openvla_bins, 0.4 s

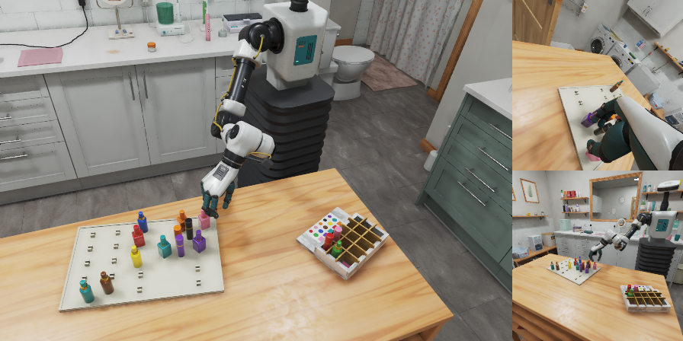R -104 111 1082, -8 78 62, -65 43 -63, 30, tips 14 25 124, 24 69 126, 6 69 125, -10 40 66, -22 39 59. Base. Camera 923, 6 -76 -64

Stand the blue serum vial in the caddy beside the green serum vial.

53 122 129 125 166 160 79 128 128 128 128 128 128 128 128 128 128 128 128 128 128 128 128 128 128
